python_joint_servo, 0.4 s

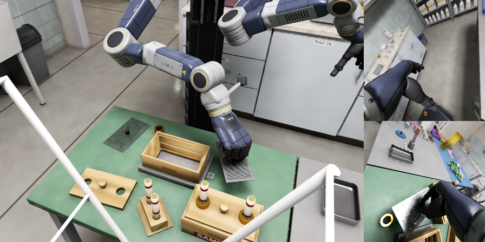R joints 28 58 -79 73 47 -54 17, 601 -63 102, -1 2 -100, 88 47 0, 2, tips 15 35 124, 16 59 125, 7 45 63, -10 42 57, -21 42 51. L joints -43 66 65 98 -96 -93 51, 448 316 255, 4 -2 -100, 20 -98 3, 96, tips 15 12 123, 21 -106 124, 4 -106 125, -13 -107 122, -28 -104 102. Torso joints 656. Base. Camera 1086 -282 682, -74 11 -66, 14 99 1
right.servo_j([0.485, 1.017, -1.371, 1.279, 0.821, -0.951, 0.303])
right.gripper.move(0.002)
right.move_thumb(0.015, 0.035, 0.124)
right.move_index(0.016, 0.059, 0.125)
right.move_middle(0.007, 0.045, 0.063)
right.move_ring(-0.010, 0.042, 0.057)
right.move_little(-0.021, 0.042, 0.051)
left.servo_j([-0.759, 1.159, 1.136, 1.704, -1.672, -1.632, 0.893])
left.gripper.move(0.096)
left.move_thumb(0.015, 0.012, 0.123)
left.move_index(0.021, -0.106, 0.124)
left.move_middle(0.004, -0.106, 0.125)
left.move_ring(-0.013, -0.107, 0.122)
left.move_little(-0.028, -0.104, 0.102)
torso.move(0.656)
base.move(0.000, 0.000, 0.000)

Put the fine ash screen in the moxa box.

right.servo_j([0.641, 1.071, -1.368, 1.311, 1.189, -0.992, -0.208])
right.gripper.move(0.000)
right.move_thumb(0.016, 0.043, 0.122)
right.move_index(0.017, 0.053, 0.123)
right.move_middle(0.006, 0.045, 0.063)
right.move_little(-0.021, 0.041, 0.052)
left.servo_j([-0.758, 1.160, 1.135, 1.704, -1.673, -1.632, 0.892])
